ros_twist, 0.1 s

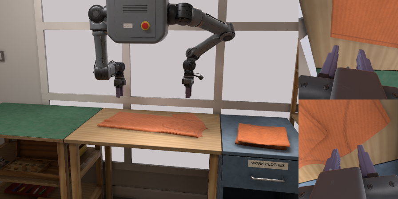R 353 -267 979, 0 0 -100, 99 -14 0, 39. L 399 239 947, 0 0 -100, -99 15 0, 40. Base. Camera -1789 -406 1478, 95 18 -24, 19 -98 0

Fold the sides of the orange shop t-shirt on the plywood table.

right_twist: {linear: {x: 0.175, y: -0.012, z: -0.068}, angular: {x: 0.00, y: 0.00, z: 0.00}}
right_gripper: {position: 0.039}
left_twist: {linear: {x: 0.062, y: 0.008, z: -0.074}, angular: {x: 0.00, y: 0.00, z: 0.00}}
left_gripper: {position: 0.037}
cmd_vel: {linear: {x: 0.000, y: 0.000}, angular: {z: 0.00}}
